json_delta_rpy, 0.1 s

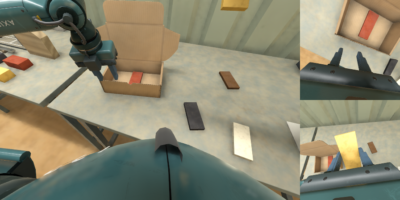R 479 -140 1227, 70 0 -71, -1 -100 0, 51. L 416 189 982, 20 -4 -98, 12 -99 7, 44. Base. Head 6 51. Camera 105 8 1257, 62 7 -78, 11 -99 0

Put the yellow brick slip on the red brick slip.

{"right": {"grip": 0.39}, "base": {"forward": 6.9, "left": 12.8, "turn_left": -0.7}}
